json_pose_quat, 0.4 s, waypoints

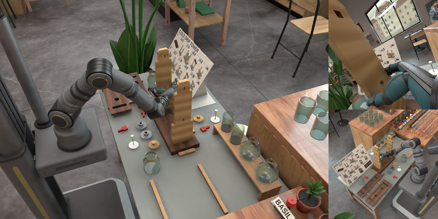R 517 115 185, -1 97 -25, 100 1 1, 68, tips 15 0 105, 19 81 105, 4 82 106. Base. Camera 169 -904 1011, 24 70 -67, 94 -34 -3
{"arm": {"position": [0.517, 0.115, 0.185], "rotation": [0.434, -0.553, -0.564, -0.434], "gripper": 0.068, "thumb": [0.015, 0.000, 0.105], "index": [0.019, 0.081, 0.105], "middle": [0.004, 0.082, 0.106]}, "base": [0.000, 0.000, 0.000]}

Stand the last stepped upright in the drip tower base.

{"arm": {"position": [0.516, 0.115, 0.156], "rotation": [0.435, -0.550, -0.566, -0.434], "gripper": 0.054, "thumb": [0.012, 0.046, 0.095], "index": [0.017, 0.047, 0.102], "middle": [0.004, 0.065, 0.105]}, "base": [0.000, 0.000, -0.001]}
